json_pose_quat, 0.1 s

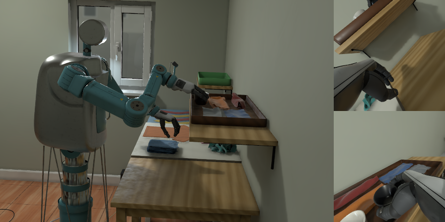R 604 -49 397, 70 46 -55, 55 -84 0, 60, tips 15 9 124, 21 84 125, 4 84 125. L 467 153 152, 30 -7 -95, -93 20 -31, 20, tips 15 -29 124, 21 -65 125, 4 -65 125. Base. Camera 555 -1907 710, -6 98 -21, 100 6 4
{"right": {"position": [0.604, -0.049, 0.397], "rotation": [0.136, -0.843, -0.252, -0.455], "gripper": 0.060, "thumb": [0.015, 0.009, 0.124], "index": [0.021, 0.084, 0.125], "middle": [0.004, 0.084, 0.125]}, "left": {"position": [0.467, 0.153, 0.152], "rotation": [0.097, -0.619, 0.770, -0.121], "gripper": 0.020, "thumb": [0.015, -0.029, 0.124], "index": [0.021, -0.065, 0.125], "middle": [0.004, -0.065, 0.125]}, "base": [0.000, 0.000, 0.000]}

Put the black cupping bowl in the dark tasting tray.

{"right": {"position": [0.603, -0.049, 0.394], "gripper": 0.046, "thumb": [0.016, 0.022, 0.124], "index": [0.021, 0.077, 0.125], "middle": [0.004, 0.077, 0.124]}, "left": {"position": [0.467, 0.153, 0.153], "thumb": [0.015, -0.028, 0.124]}}
